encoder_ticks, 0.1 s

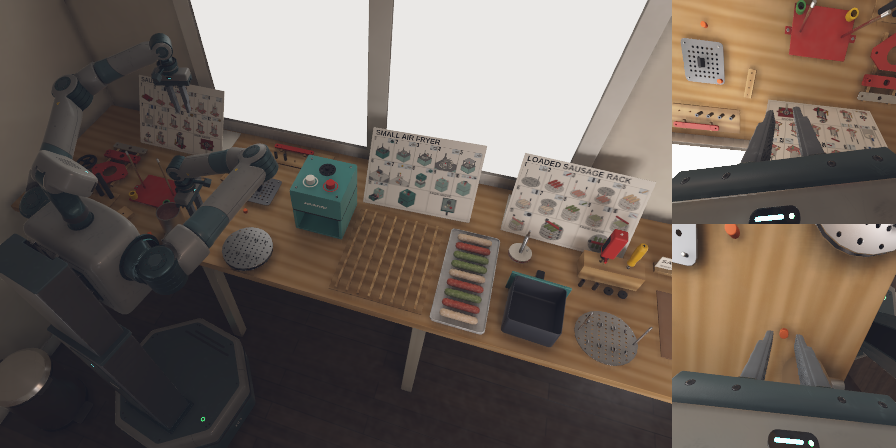R joints 96 6 -109 114 -92 71 2, 442 59 50, 0 0 -100, -97 -26 0, 36. L joints 108 34 -90 75 102 -103 -112, 693 258 317, 0 0 -100, -43 90 0, 31. Torso joints 668. Base. Camera -285 -1028 1446, 53 34 -78, 50 -87 -4
3145,2121,811,3346,1003,2856,2071,36,3275,2437,1019,2903,3210,877,771,31,668,0,0,2048

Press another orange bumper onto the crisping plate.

3145,2121,811,3346,1003,2856,2071,36,3275,2437,1020,2903,3210,877,772,31,668,0,0,2048
